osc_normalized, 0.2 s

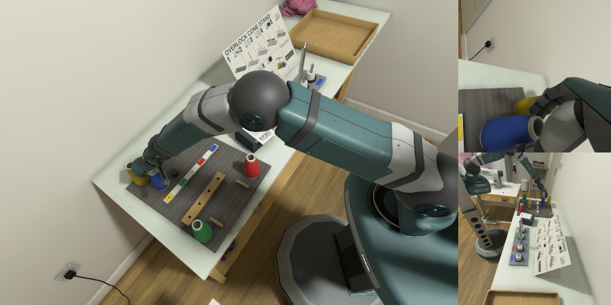R 718 -244 907, -2 -24 -97, 100 -4 -1, 50, tips 15 15 124, 21 80 125, 4 80 126. Base. Camera 380 178 1636, 7 -55 -83, -99 4 -11

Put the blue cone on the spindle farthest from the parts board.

[0.001, 0.000, -0.014, 0.000, 0.000, 0.000, -0.04, 0.000, 0.000, 0.000, 0.000, 0.000, 0.000, 0.000, 0.000, 0.000, 0.000, 0.000, 0.000]
